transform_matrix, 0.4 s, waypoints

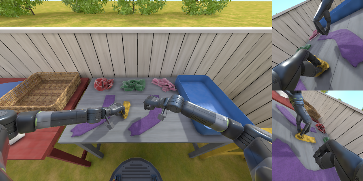R 448 -73 852, 15 19 -97, 60 76 24, 0, tips 12 44 121, 22 50 125, 4 51 126, -13 51 122, -28 53 109. L 432 98 812, 19 -19 -96, -71 66 -27, 1, tips 16 -38 125, 22 -55 127, 4 -54 126, -12 -47 122, -28 -49 109. Base. Head 0 43. Camera 94 0 1387, 70 0 -71, 0 -100 0
right matrix: -0.783 0.603 0.153 0.448 0.622 0.760 0.187 -0.073 -0.003 0.241 -0.970 0.852; gripper: 0.000; thumb: 0.012 0.044 0.121; index: 0.022 0.050 0.125; middle: 0.004 0.051 0.126; ring: -0.013 0.051 0.122; little: -0.028 0.053 0.109
left matrix: -0.682 -0.705 0.194 0.432 -0.732 0.656 -0.185 0.098 0.003 -0.269 -0.963 0.812; gripper: 0.001; thumb: 0.016 -0.038 0.125; index: 0.022 -0.055 0.127; middle: 0.004 -0.054 0.126; ring: -0.012 -0.047 0.122; little: -0.028 -0.049 0.109
base: 0.000 0.000 0.000
head: -0.001 0.751

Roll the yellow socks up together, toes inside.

right matrix: -0.783 0.603 0.152 0.448 0.622 0.760 0.188 -0.073 -0.002 0.242 -0.970 0.852; thumb: 0.012 0.043 0.121; index: 0.022 0.048 0.124; middle: 0.004 0.050 0.125; little: -0.027 0.053 0.109
left matrix: -0.611 -0.792 0.014 0.440 -0.792 0.610 -0.020 0.095 0.008 -0.023 -1.000 0.824; gripper: 0.000; thumb: 0.020 -0.077 0.105; index: 0.019 -0.031 0.116; middle: 0.005 -0.043 0.120; ring: -0.013 -0.048 0.122
